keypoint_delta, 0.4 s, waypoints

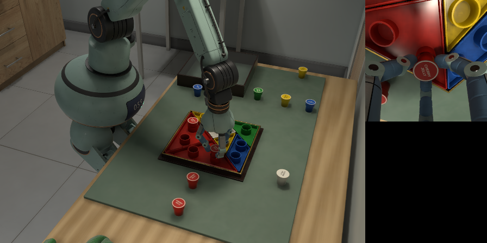R 99 792 940, 1 100 2, 96 -1 -27, 27, tips 0 -23 146, 18 11 146, -19 10 146. Base. Camera 857, 0 59 81, 100 0 0

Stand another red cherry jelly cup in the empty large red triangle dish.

R500510500514500496486500504t500505498i492495497m508496497 B499500500
